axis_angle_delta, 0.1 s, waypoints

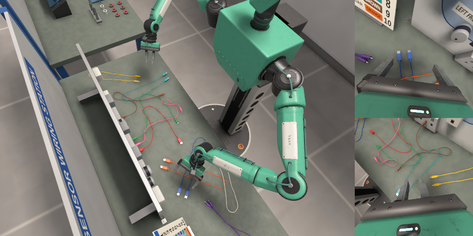R 400 -409 179, 35 45 -82, 79 -61 0, 27. L 564 308 100, 54 17 -83, 40 -91 8, 110. Base. Camera 754 497 1216, -26 -40 -88, -87 49 3

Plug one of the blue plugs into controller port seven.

right position: 0.0 0.0 0.0; rotation: 0.07 0.05 -1.00 0.3
left position: -1.0 2.4 -0.3; rotation: 0.19 0.09 0.98 18.8
base: 0.0 0.0 0.0
